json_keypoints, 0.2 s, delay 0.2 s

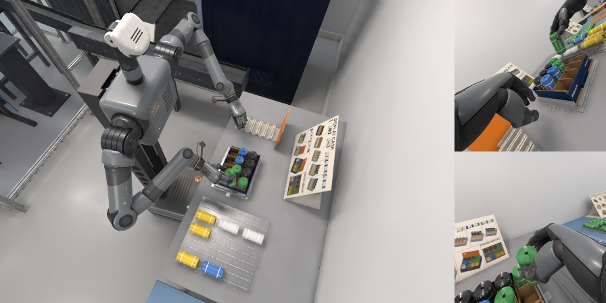R 439 -100 195, 68 39 -62, 62 -75 21, 40, tips 17 19 124, 26 76 125, 6 75 124, -14 43 56. L 414 228 129, 30 -30 -91, -65 63 -42, 20, tips 17 -29 123, 25 -65 124, 6 -65 124, -13 -40 66. Base. Camera 535 -560 1275, -11 47 -88, 97 26 2
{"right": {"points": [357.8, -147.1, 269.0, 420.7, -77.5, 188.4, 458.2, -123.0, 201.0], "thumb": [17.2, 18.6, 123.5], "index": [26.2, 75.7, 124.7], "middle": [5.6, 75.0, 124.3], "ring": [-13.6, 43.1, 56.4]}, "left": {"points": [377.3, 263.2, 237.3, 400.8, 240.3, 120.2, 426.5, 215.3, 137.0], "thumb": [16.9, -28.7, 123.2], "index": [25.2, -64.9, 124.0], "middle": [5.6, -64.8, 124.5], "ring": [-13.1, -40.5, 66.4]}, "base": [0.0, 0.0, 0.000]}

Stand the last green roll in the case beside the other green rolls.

{"right": {"points": [374.9, -133.6, 251.4, 434.2, -63.5, 170.9, 461.0, -100.3, 171.4], "thumb": [21.4, 52.7, 113.5], "index": [24.2, 57.2, 120.7], "middle": [5.6, 58.8, 119.3], "ring": [-13.5, 43.2, 56.4]}, "left": {"points": [377.2, 263.0, 237.3, 400.7, 240.1, 120.2, 426.4, 215.1, 137.0], "thumb": [17.0, -28.7, 123.2], "index": [25.0, -64.9, 124.0], "ring": [-13.2, -40.6, 66.4]}, "base": [0.0, -0.1, 0.000]}
